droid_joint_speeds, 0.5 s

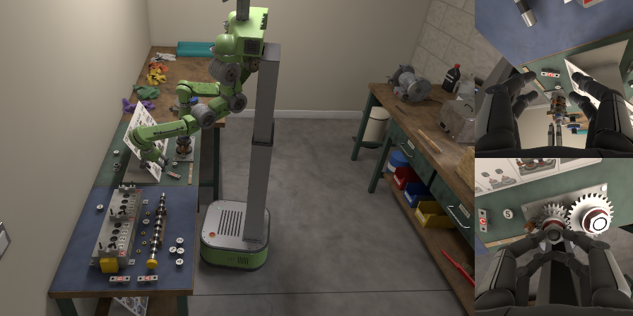R joints -43 -41 77 71 130 135 -95, 314 22 965, 0 0 -100, -4 -100 0, 23, tips 18 -19 146, 18 20 147, -18 4 140, -18 -5 141. L joints 42 -19 83 31 132 153 -114, 373 373 972, -9 -41 -91, 98 -21 0, 55, tips 19 36 146, 18 -36 146, -18 -35 146, -18 35 147. Torso joints 823. Base. Camera -120 1704 2023, 7 -81 -58, -99 -11 5

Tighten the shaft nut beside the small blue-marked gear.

[-0.02, 0.37, -0.42, 0.19, -0.20, 0.26, 1.99, 0.94, 0.000, 0.000, 0.000, 0.000, 0.000, 0.000, 0.000, 0.000, 0.000, 0.000, 0.000, 0.000, 0.00, 0.00, 0.00, 0.00, 0.00, 0.00, 0.00, 0.56, 0.000, 0.000, 0.000, 0.000, 0.000, 0.000, 0.000, 0.000, 0.000, 0.000, 0.000, 0.000, 0.000, 0.000, 0.000, 0.000]
